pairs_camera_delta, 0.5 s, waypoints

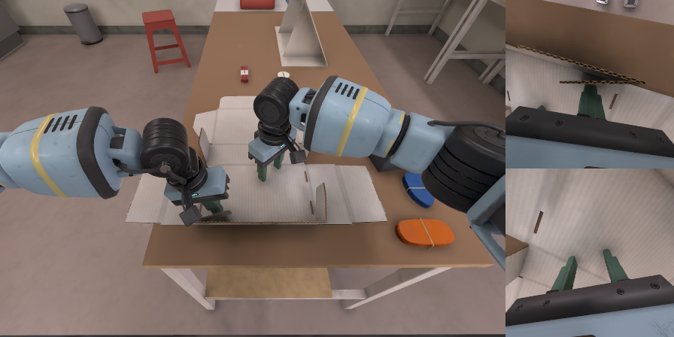R 45 4 591, 0 62 78, -72 55 -44, 48. L -80 92 511, 26 59 76, -96 16 21, 0. Base. Head 0 52. Camera 485, 0 -62 -78

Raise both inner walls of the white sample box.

R: position x=+111 y=-11 z=-31 rotation rx=+0.0 ry=+17.5 rz=+22.1 grip=-48 | L: position x=-75 y=-49 z=+14 rotation rx=+0.0 ry=-4.3 rz=+3.4 | base forward=+0 left=+0 turn_left=+0.0 | head pan=-0.1 tilt=+0.1
